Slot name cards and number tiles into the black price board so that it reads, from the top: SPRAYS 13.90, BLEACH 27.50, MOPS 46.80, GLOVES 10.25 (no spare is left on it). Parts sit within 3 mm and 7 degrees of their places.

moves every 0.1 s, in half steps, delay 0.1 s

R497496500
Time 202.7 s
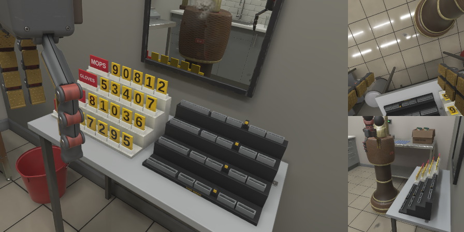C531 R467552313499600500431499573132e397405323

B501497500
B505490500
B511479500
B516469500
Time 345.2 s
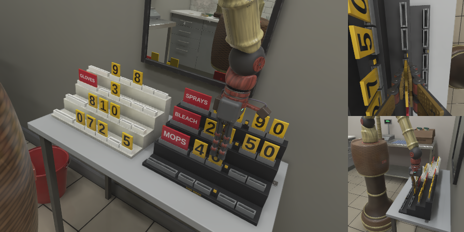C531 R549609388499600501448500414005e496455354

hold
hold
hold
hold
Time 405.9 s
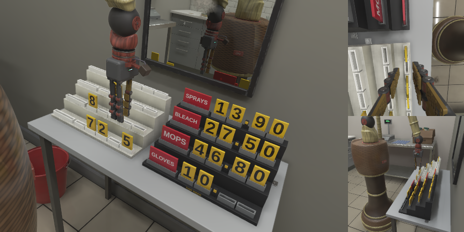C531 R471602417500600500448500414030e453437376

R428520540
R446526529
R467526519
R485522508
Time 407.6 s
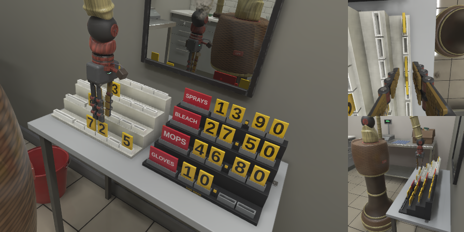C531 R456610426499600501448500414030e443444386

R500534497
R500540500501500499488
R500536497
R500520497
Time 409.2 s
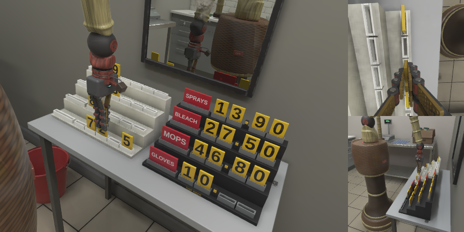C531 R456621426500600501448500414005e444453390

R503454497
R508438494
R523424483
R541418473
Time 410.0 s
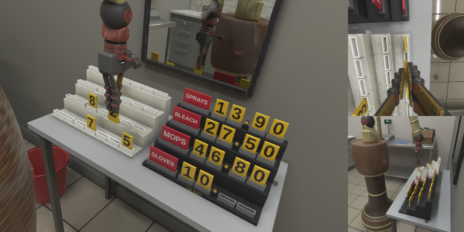C531 R469598418499600501448501414005e449434375

R591478442
R591484442
R592490443
R592492443
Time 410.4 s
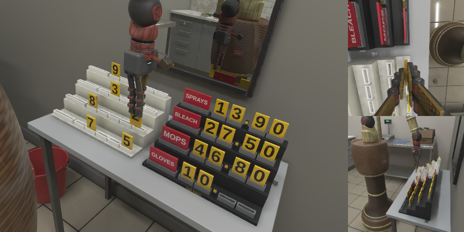C531 R488593407499600501448500414005e460430366

R593496442
R593498442
R593500442
R593500442
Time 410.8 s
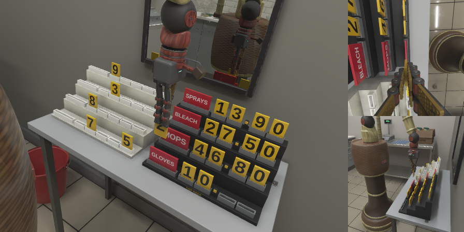C531 R508592395499600501448500414005e471431358

R593500442
R593498442
R593504442
R591510442
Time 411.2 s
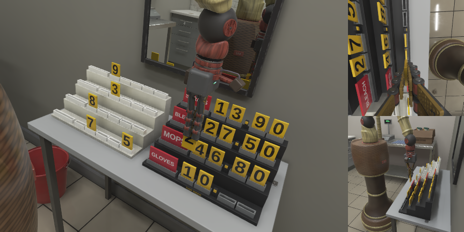C531 R526592384499600501448500414005e482434349

R589520443
R584532446
R572550457
R555562466
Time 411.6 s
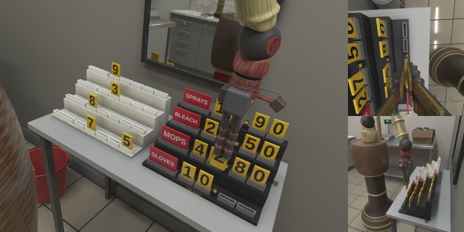C531 R548597371498600501448500414005e494442342

R533564479
R515554489
R503538497
R497522500
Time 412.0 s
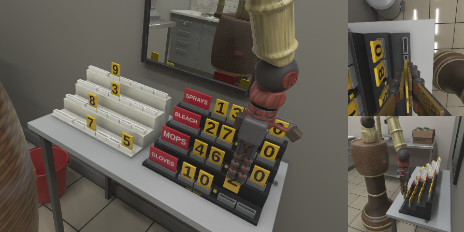C531 R557610365498600501448500414005e502454341

R497508500
hold
hold
hold
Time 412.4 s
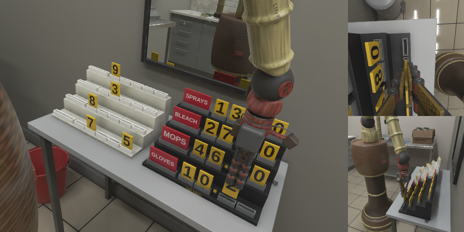C531 R557614365499600501448501414005e503457341

hold
hold
R494496503
R494494503
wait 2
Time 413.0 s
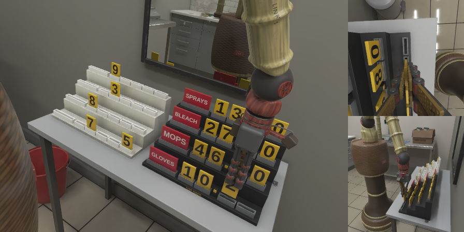C531 R557613366499600501448500414005e502457341

hold
R499506499
R499512499
R496516499
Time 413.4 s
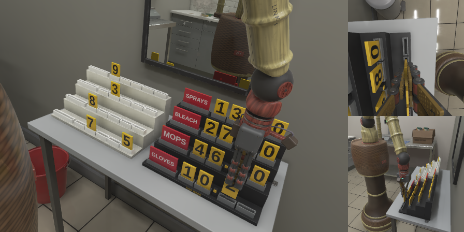C531 R557614365499600501448500414005e503457341

R497514500
R497518500
R497518500
R497514500
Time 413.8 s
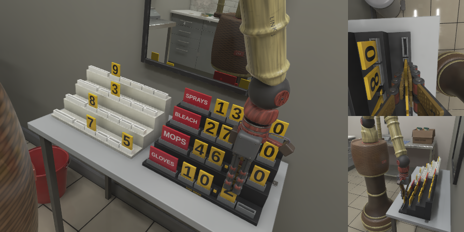C531 R557619365499600501448500414005e504461342

R497508500
R497504500
hold
hold
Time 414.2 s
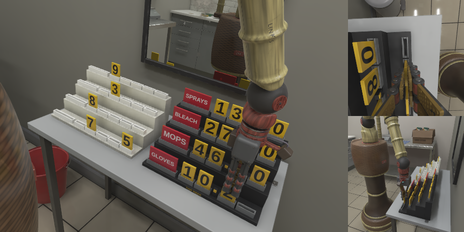C531 R557621365499600501448500414005e505463342

R497496500
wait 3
R497496500500500500510
R497496500500500500508
hold
hold
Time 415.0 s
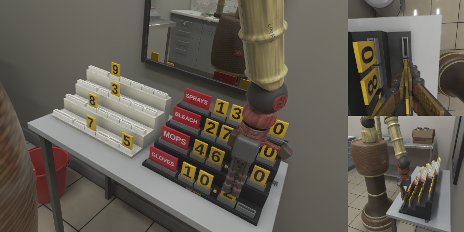C531 R557621366499600501448500414005e505463342

hold
hold
R499492499500500500516
R497482500
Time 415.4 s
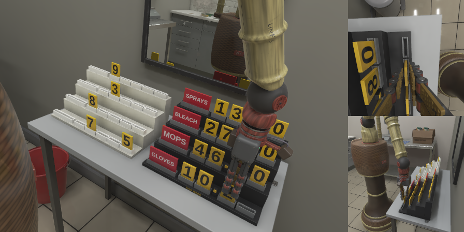C531 R557621366499600501448500414014e505463342

R490468502
R476450511
R460438523
R435442538
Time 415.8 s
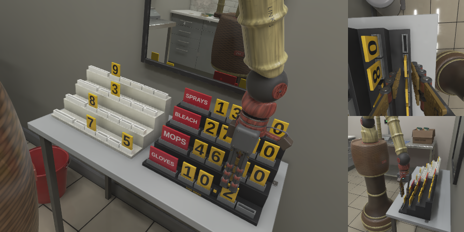C531 R555615366499600501448500414025e502457342

R417456549
R409468552
R408478554
R406486555
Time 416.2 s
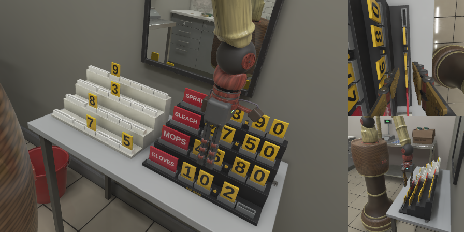C531 R539605376500600501448500414030e492446348

R406490555
R405492554
R406492555
R405494554
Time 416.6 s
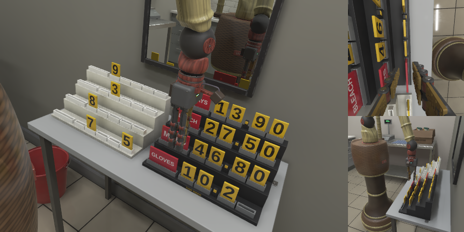C531 R516603390500600500448500414030e481441357

R408496554
R408500554
R409504552
R415508549
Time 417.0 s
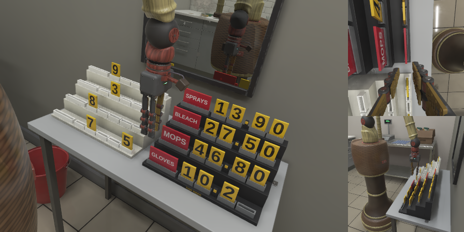C531 R496603402500600500448500414030e469439366

R424514545
R441522533
R460524520
R481520512
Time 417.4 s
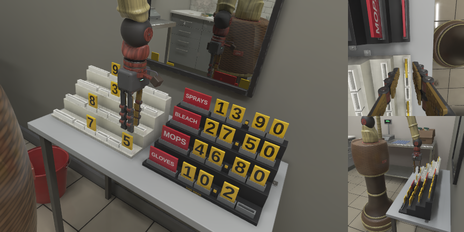C531 R481607411500600500448500414030e460441375

R493512505
R499504499
R500498497
hold
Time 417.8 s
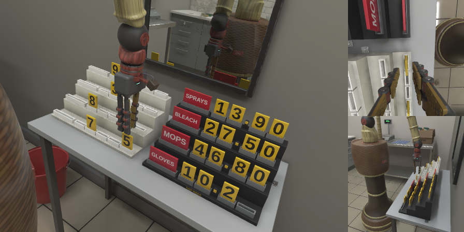C531 R479610412499600500448500414030e459444377

hold
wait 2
R503498497
R504498496
hold
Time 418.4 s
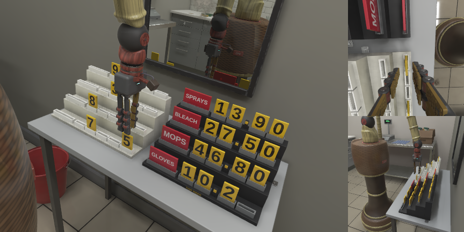C531 R479610412499600500448500414030e459444377

hold
hold
R498506496
R498518496
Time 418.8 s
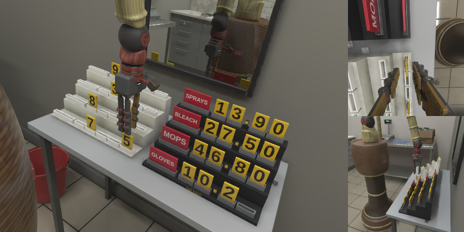C531 R480610412499600500448500414030e459444377

R498534496
R500542497500500500488
R500536497
R500522497
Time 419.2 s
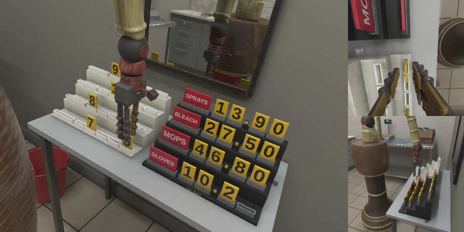C531 R479618412499600500448499414030e461450379

R498508496
hold
hold
R500496497501500501482
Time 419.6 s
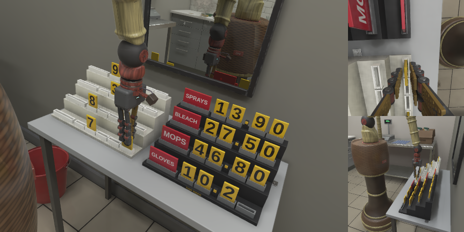C531 R479621412499600500448500414018e461453380

hold
hold
hold
hold
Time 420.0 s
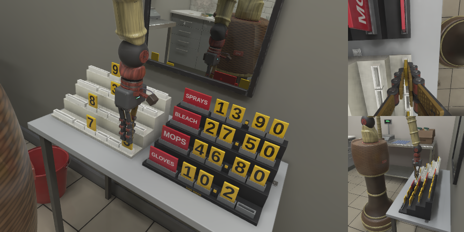C531 R480621412499600501448500414005e462453380

hold
hold
R500486497
R500472497
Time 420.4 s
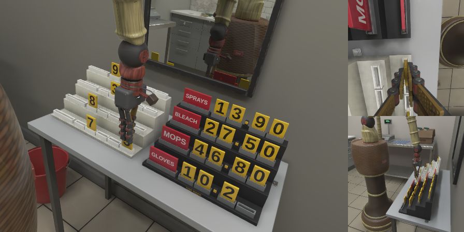C531 R479621412499600501448500414005e462453380

R504452496
R509438490
R529428480
R549426469
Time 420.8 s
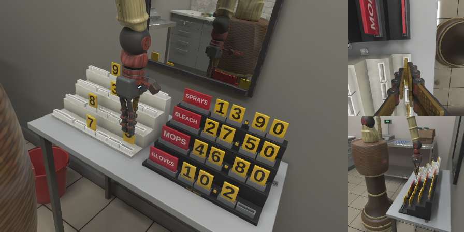C531 R481610411499600501448500414005e460445377

R569434457
R583446451499500499500
R588460445
R589468443
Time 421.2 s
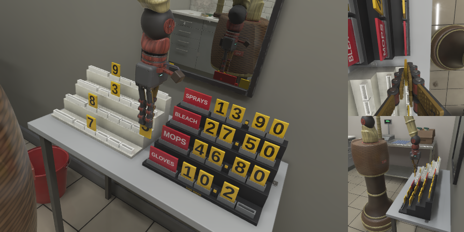C531 R497597402499600501449500414005e466435366

R592476443
R593480442
R593484442
R595486443
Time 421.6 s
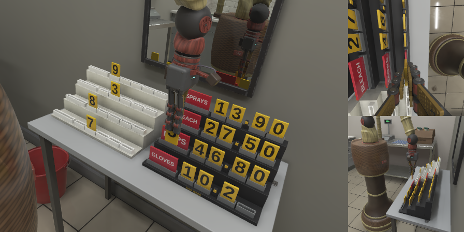C531 R516593390498600501448500414005e475433356

R593488442
R593492442
R593492442
R593490442
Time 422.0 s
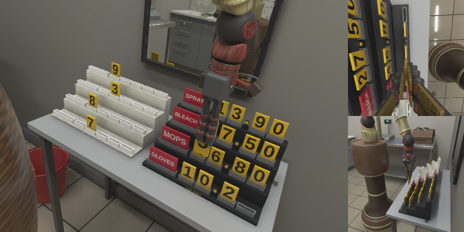C531 R537591377498600501448500414005e485435347

R592492443
R591498445
R581518449
R570538456
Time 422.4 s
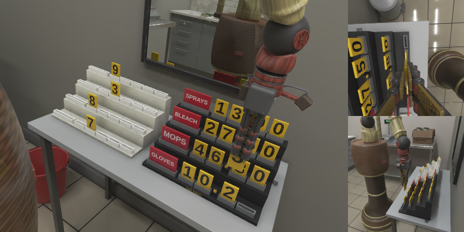C531 R558591365498600501449500414005e495440339

R551562468
R534574480
R515572489
R504560496
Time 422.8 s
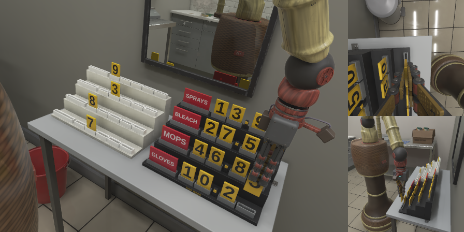C531 R569605358498600501449500414005e505453335

R499540499
R496522499
R497506500
hold
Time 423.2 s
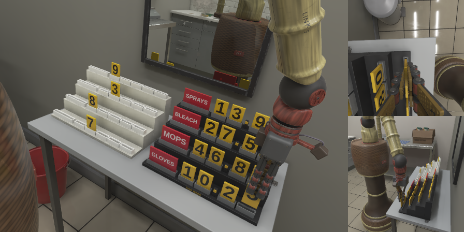C531 R569613358499600501448500414005e507461336

hold
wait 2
R496496502
R494496503
hold
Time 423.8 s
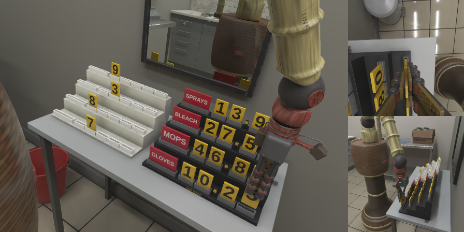C531 R569614358499600501448500414005e508461336

hold
hold
R499502499
R499510499499500501500
R496516499
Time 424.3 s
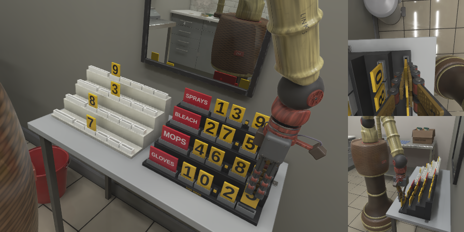C531 R569614359499600501448500414005e508462336

R497516500
R497518500
R497516500
R496514499
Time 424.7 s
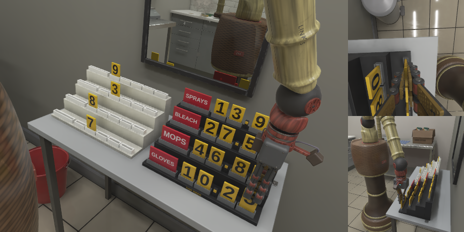C531 R569618358498600500448499414005e509465337

R497510500
hold
R497498500
hold
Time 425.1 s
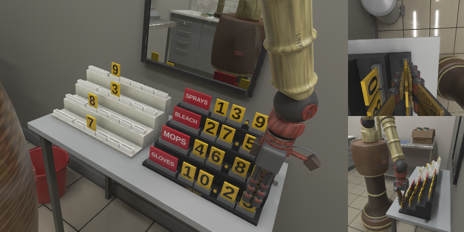C531 R569621358498600500448499414005e509468337

hold
R496498499499500499510
R496498499499500499508
hold
hold
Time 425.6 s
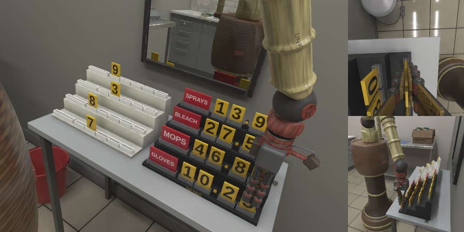C531 R569621358499600500448499414005e509468337

hold
hold
R499488501500500500516
R497480500
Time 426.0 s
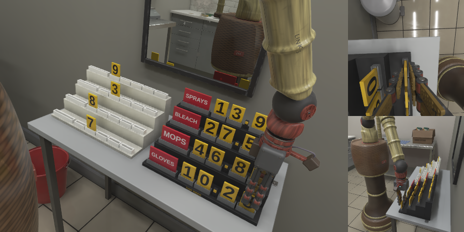C531 R569621358498600500448499414014e509468337

R497460500501500499540
R496438499500500500540
R496416496500500500540
R492404490500500500540
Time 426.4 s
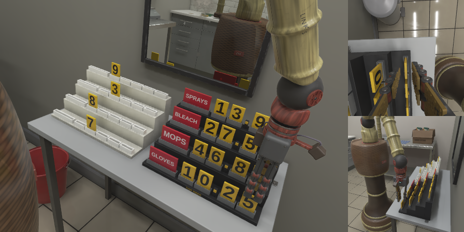C531 R569614358499600500448500414026e507461336

R486400479500500500540
R477404466499500501540
R469416453499500501540
R468430446501500501540
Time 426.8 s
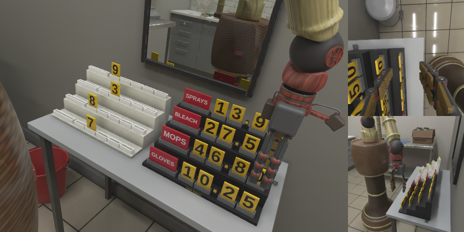C531 R565591353499600500448500414066e501444332

R468448446500500503540
R469464453499500501532
R476476464
R485484478
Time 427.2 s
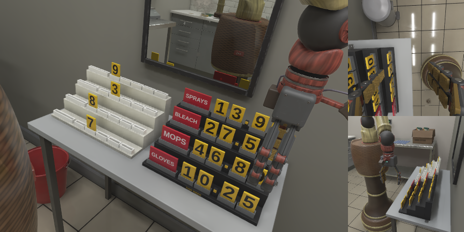C531 R559581342499600501448500414102e494432325

R490490488
hold
hold
hold
